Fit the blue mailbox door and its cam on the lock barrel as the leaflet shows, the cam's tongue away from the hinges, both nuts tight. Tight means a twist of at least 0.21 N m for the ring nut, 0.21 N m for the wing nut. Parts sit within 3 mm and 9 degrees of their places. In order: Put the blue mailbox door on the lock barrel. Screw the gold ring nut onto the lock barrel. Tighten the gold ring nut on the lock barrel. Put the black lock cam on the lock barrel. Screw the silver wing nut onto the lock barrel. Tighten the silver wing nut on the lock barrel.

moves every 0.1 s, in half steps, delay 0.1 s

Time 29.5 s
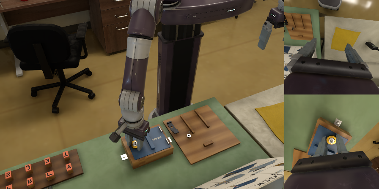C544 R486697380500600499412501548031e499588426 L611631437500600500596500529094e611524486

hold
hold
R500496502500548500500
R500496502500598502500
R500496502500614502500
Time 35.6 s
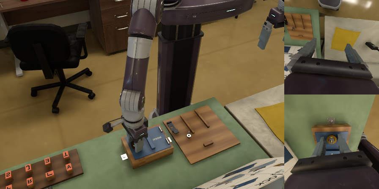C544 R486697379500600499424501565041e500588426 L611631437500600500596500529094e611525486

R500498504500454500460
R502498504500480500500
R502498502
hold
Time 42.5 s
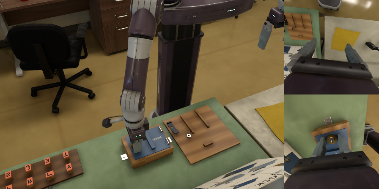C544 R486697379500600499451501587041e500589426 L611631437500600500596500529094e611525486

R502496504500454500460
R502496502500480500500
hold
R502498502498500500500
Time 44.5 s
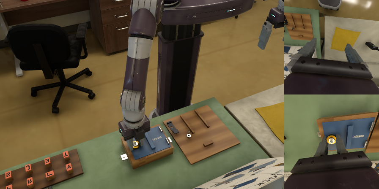C544 R486697379499600499597501526029e500589426 L611631437500600500596500529094e611525486

R502498504500610500500
R502498504500610500500
R502498504500610500500
R502498504500612500500
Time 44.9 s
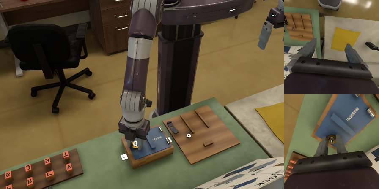C544 R486697379499600500578501438029e500589426 L611631437500600500596500529094e611525486

R502498504500612500500
R502498502502610500500
R502498502502610500500
R502498502500610500500
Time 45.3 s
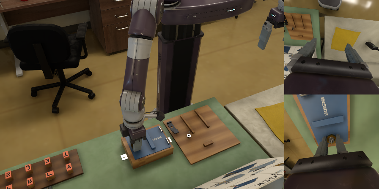C544 R486697379500600501506501400029e500590426 L611631437500600500596500529094e611525486

R502498502498610500500
R502498502498610500500
R502498502500610500500
R502498502500612500500
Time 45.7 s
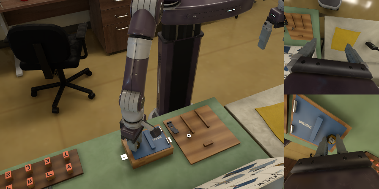C544 R486697380500600500430500429029e500589426 L611631437500600500596500529094e611525486

R502498502500612500500
R502498502500604500500
R502498502500576500500
R502498502500546500512
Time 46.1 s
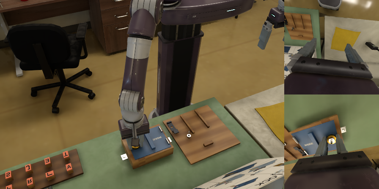C544 R486697380501600500401501489029e500589426 L611631437500600500596500529094e611525486

R502498502500522500500
hold
hold
R502496502500492500500
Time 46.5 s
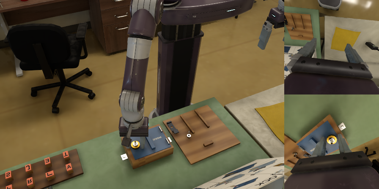C544 R486697379501600500400501504041e500589426 L611631437500600500596500529094e611525486

R502496502500452500500
R500498502500408500500
R500498504500390500500
R500498504500388500500
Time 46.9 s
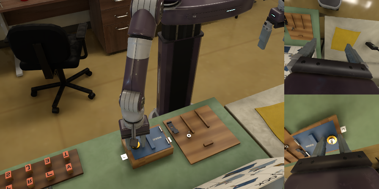C544 R486697379500600500409500459041e500590426 L611631437500600500596500529094e611525486

R502498502500386498500
R502496502500386498500
R500496504498386498500
R500498504498386498500
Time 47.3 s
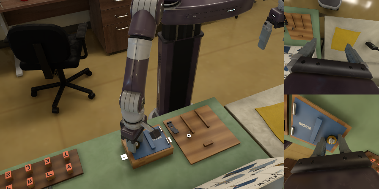C544 R486697379500600501472501404041e500589426 L611631437500600500596500529094e611525486

R500498502500388500500
R502498502500388500500
R502498502500386500500
R500496502500386500500
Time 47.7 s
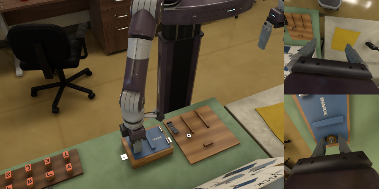C544 R486697379500600500563501422041e500590426 L611631437500600500596500529094e611525486

R500496502500388500500
R500496504500388498500
R502498504500386498500
R502498502500386500500
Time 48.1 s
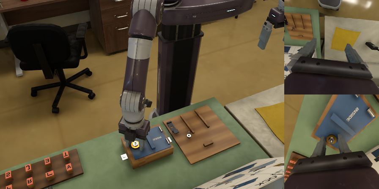C544 R486697379500600500599500486041e500589426 L611631437500600500596500529094e611525486

R502498502500386500500
R500496502500392500500
R500496504498422500500
R500498504498454500460
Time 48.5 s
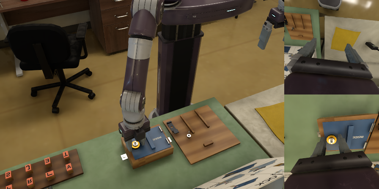C544 R486697379499600500578501562041e500589426 L611631437500600500596500529094e611525486

R502498502500480500500
R502498502
R502498502500500500500
hold
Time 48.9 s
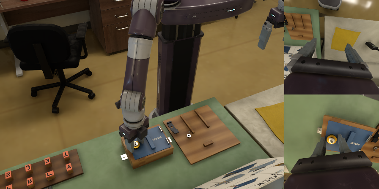C544 R486697379499600500569501572040e500589426 L611631437500600500596500529094e611525486

hold
hold
hold
R500496502500550500500
R500496502500598502500
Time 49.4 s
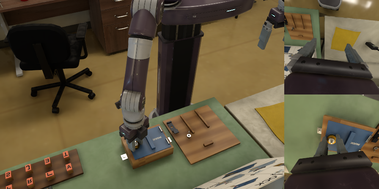C544 R486697379499600500585501553029e500589426 L611631437500600500596500529094e611525486

R500496504500614502500
R500496504500616500500
R502496504500618500500
R502496504500616502500
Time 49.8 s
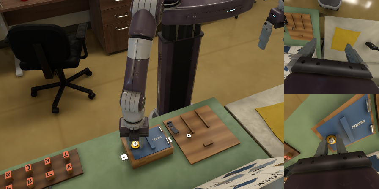C544 R486697379499600500598501479029e500590426 L611631437500600500596500529094e611525486

R502496504500616502500
R502496504500618500500
R502498504500616500500
R502498504502612500500
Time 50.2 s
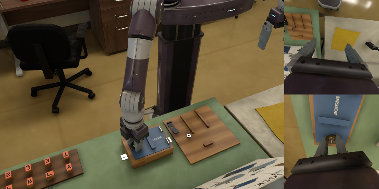C544 R486697379500600500546500411029e500590426 L611631437500600500596500529094e611524486

R502496504502588500500
R502496502500562500500
R502496502500552502500
R502496502500550502500
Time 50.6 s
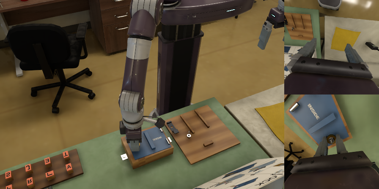C544 R486697380500600500488500401029e500590426 L611631437500600500596500529094e611525486

R502496502500548500500
R502496502500546500500
R502496502500530500500
hold
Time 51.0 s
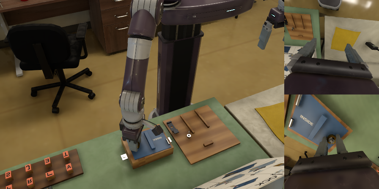C544 R486697380500600500464500407029e500590426 L611631437500600500596500529094e611525486

hold
hold
R502496502500500500513
hold
hold
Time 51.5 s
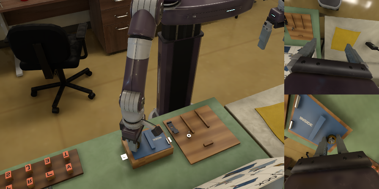C544 R486697379500600500464500407042e500590426 L612631437500600500596500529094e611525486

hold
hold
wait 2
R502490502
R502480502
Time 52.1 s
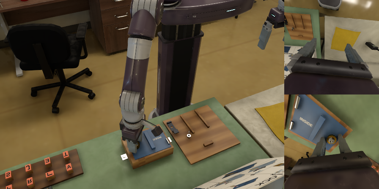C544 R486697379500600500464501407042e500589426 L611631437500600500596500529094e611525486

R502466504500498500500
R502460506500496500500
R508466508500484500500
R519478515500470500500e508470498 Le502502498
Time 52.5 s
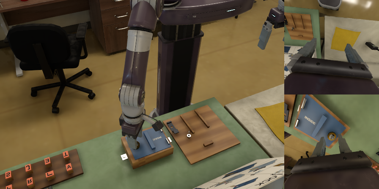C544 R488689380500600500472500404042e500582427 L611631437500600500596500529094e611525486

R531490523500446500500e516472497
R543496530500422500489
R554498538502406498500
R560496543502396498500
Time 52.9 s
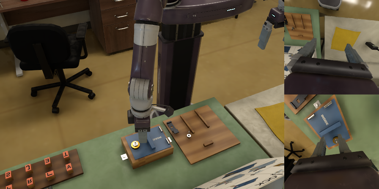C544 R497689387500600501533501405031e505576427 L611631437500600500596500529094e611524486

R562496543500390500500
R562498543500388500500
R560500543502390498500
R560502543502390498500
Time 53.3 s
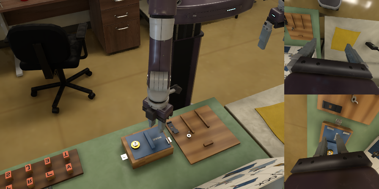C544 R511689395499600500592501461031e514571428 L612631437500600500596500529094e611524486

R560514541500394498500
R556526540500400498500
R546534534502416500500
R533536527502438500500
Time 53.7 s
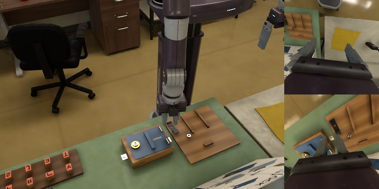C544 R521694402499600500597501524031e522572429 L612631437500600500596500529094e611524486

R521528515500464498500
R510516510500482498500
hold
R500500504
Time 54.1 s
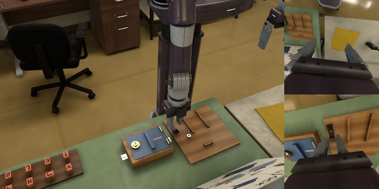C544 R524699404500600501591500541031e524576428 L612631437500600500596500529094e611524486

hold
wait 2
R500502502
R500506502498500500500
R500514502
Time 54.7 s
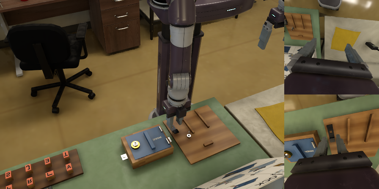C544 R524699404500600501591500541031e524577428 L612631437500600500596500529094e611524486

R500524502
R500528502
R500526502
R500516500
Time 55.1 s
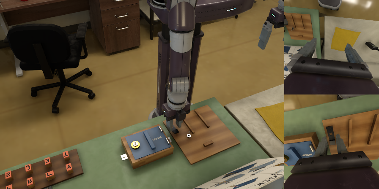C544 R524705404500600500591500541031e524582427 L612631437500600500596500529094e611524486

R500508502
hold
hold
R502498502498500500469
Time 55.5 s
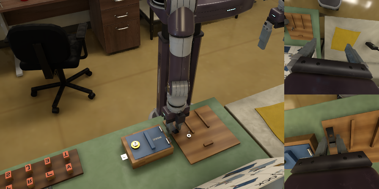C544 R524707404500600500591500541031e524583427 L612631437500600500596500529094e611524486

hold
R500498502500500500500
hold
hold
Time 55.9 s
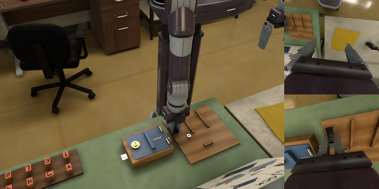C544 R524707404500600500591500541019e524583427 L612631437500600500596500529094e611524486

hold
R500490502
R500478502
R500456502500502500500
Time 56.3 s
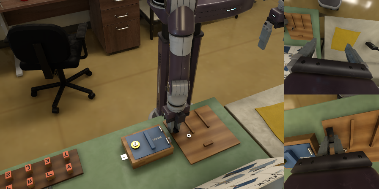C544 R524705404500600499591501541019e524581427 L612631437500600500596500529094e611524486

R496436500500506500500
R482428491500522500500
R467432479502540500500
R444450464502564500500
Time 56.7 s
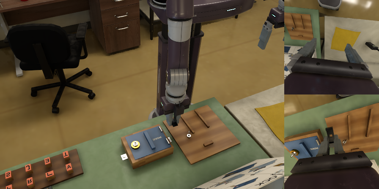C544 R519690401500600500598500520019e521569429 L612631437500600500596500529094e611524486

R426472451500586502500
R413488444500598502500
R409494442500604502500
R409498442500604502500
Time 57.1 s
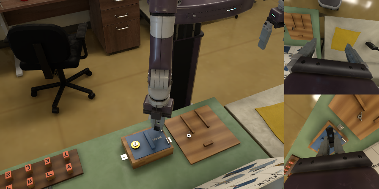C544 R499688389500600501585501448019e509572428 L611631436500600500596500529094e611524486

R416500446498600502500
R428502453498586502500
R444506464498566502500
R465506478498542502500
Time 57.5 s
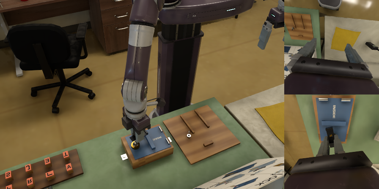C544 R486689380500600501546501411019e500582427 L611631437500600500596500529094e611524486

R484504491498520502500
R496500498
hold
R502498502500500500500
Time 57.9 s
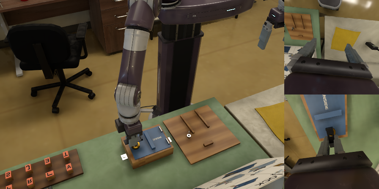C544 R483689378499600500537501407019e499584426 L612631437500600500596500529094e611524486

hold
hold
hold
hold
hold
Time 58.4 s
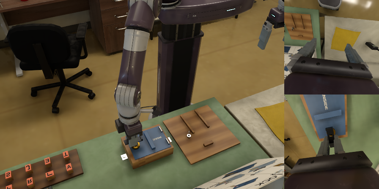C544 R483690378500600501537501407019e499584426 L611631437500600500596500529094e611524486

R500500504
R500504502
R502506502498500502500
R502506502
R502504502
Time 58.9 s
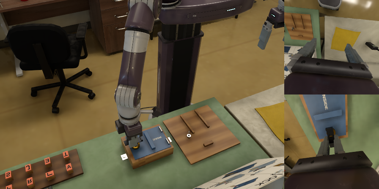C544 R483691378499600500537500407019e499585426 L611631437500600500596500529094e611524486

R502506504
R500506502
R500506502
hold
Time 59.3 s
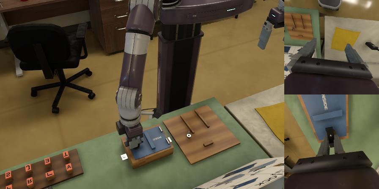C544 R483693378499600500537501407019e499587426 L611631437500600500596500529094e611524486

R502500502
hold
R502498504
R502498504
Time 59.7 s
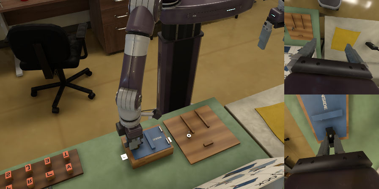C544 R483694378499600500537500407019e499587426 L611631437500600500596500529094e611524486

hold
R500498504
hold
R500498502
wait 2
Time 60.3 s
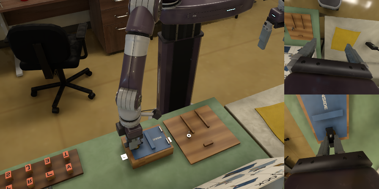C544 R483694378499600500537500407019e499588426 L611631437500600500596500529094e611524486

R502498502
hold
R502500502
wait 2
R502498504
R502498504500500500514
hold
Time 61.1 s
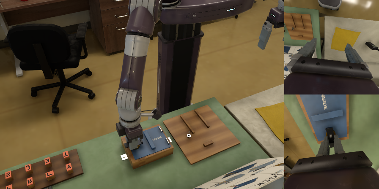C544 R483694378499600500537500407019e499588426 L611631437500600500596500529094e611524486

R500498502
R500496502
hold
hold
hold
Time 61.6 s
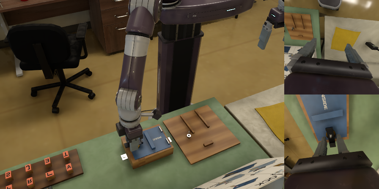C544 R483694378499600500537500407033e499588426 L611631437500600500596500529094e611524486

R502488502
R502478502
R502466504
R506460506500498500500
